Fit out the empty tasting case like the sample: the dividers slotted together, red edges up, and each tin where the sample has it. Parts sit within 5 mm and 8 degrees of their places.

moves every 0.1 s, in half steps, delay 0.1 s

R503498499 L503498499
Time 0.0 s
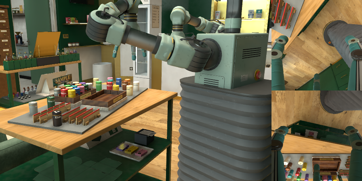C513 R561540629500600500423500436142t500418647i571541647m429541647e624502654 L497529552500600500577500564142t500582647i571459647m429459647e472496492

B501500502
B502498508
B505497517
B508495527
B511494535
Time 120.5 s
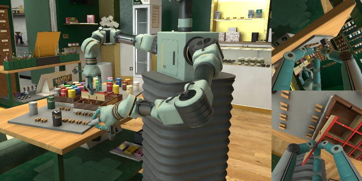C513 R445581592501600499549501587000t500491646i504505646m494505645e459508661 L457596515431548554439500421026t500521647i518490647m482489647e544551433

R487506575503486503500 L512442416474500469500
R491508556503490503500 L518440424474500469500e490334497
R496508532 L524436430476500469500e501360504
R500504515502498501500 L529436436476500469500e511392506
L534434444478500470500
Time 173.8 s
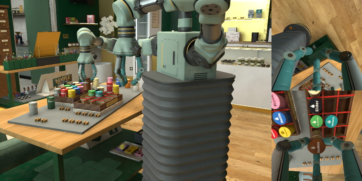C513 R432569619500600500554500416038t500473646i523513646m477513646e470527677 L495543474500600500439500421026t500521647i518490647m482489647e555477438

R501504496
hold
Ri483489492m518491492
hold
R503506499500498500500
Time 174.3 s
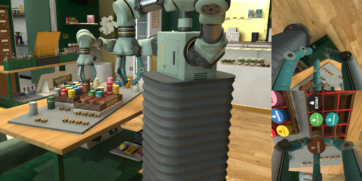C513 R431571618500600500554500416038t500473646i523513646m477513646e468528676 L495543474500600500439500421026t500521647i518490647m482489647e555477438

R504524499
R504540499
R504548499
R502544501502500501500
R502542501
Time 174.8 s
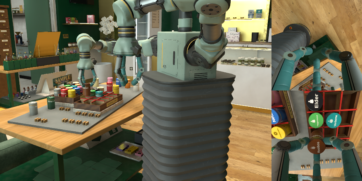C513 R432577618500600500555500417038t500473646i523513646m477513646e469530676 L495543474500600500439500421026t500521647i518490647m482489647e555477438

R503542499
R503546499500500500500
R504544499
R504538501
R502526501
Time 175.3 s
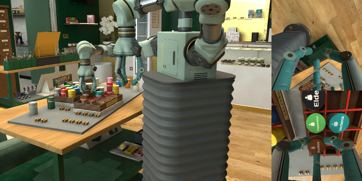C513 R432587618500600501555501417038t500473646i523513646m477513646e470535676 L495543474500600500439500421026t500521647i518490647m482489647e555477438

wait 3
Rt500511496i486492494m513492494
R502496501t500504499i495497499m505497499
Rt500499500i501500500m499500500
R502492501t500498500i502501500m498501500
R502480501t500497500i502501500m497502500
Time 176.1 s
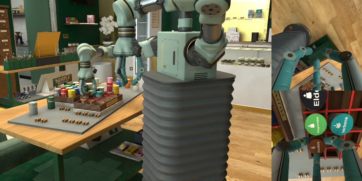C513 R431589618500600501555501417040t500471646i524513647m476514646e470536676 L495543474500600500439500421026t500521647i518490647m482489647e555477438

R502466501t500497500i502501500
R503452503
R507448511i503502500m498501500
R518460535500504500500t500499500m498501500
R530476564500508500500i502502500m498501500
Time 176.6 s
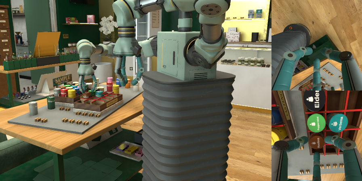C513 R432583619500600501555501417047t500468646i527515647m473516646e470534677 L495543474500600500439500421026t500521647i518490647m482489647e555477438

R544492600500512500500
R555496626500514500500t500499501
R562498641500514500500
R564496648500516500500
R564496648500516500500
